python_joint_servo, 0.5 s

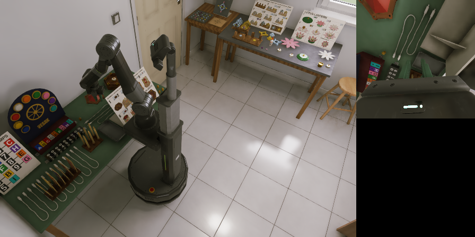R joints -22 26 110 -1 44 81, 417 72 220, 1 -1 -100, -86 -51 0, 27. Torso joints 506. Base. Camera -686 750 1469, 33 -53 -78, -84 -54 1
arm.servo_j([-0.383, 0.446, 1.922, -0.010, 0.769, 1.422])
arm.gripper.move(0.027)
torso.move(0.506)
base.move(0.000, 0.000, 0.000)

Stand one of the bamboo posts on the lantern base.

arm.servo_j([-0.794, 0.337, 1.945, -0.002, 0.856, 1.670])
